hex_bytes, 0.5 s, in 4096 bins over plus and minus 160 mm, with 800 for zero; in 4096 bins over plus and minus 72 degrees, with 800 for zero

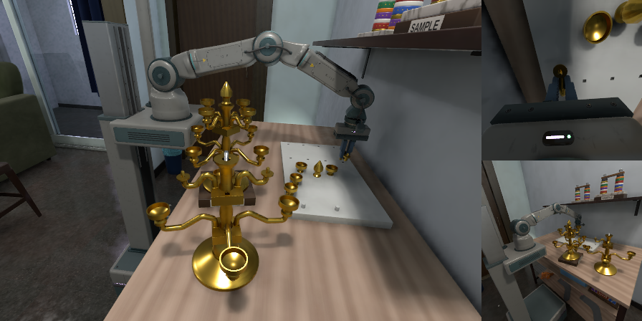R 413 370 808, 1 100 7, -99 0 12, 11. Base. Camera 439, 2 45 89, 100 -3 0

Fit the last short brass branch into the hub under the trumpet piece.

A36D765C680580D7E2FFF800800800
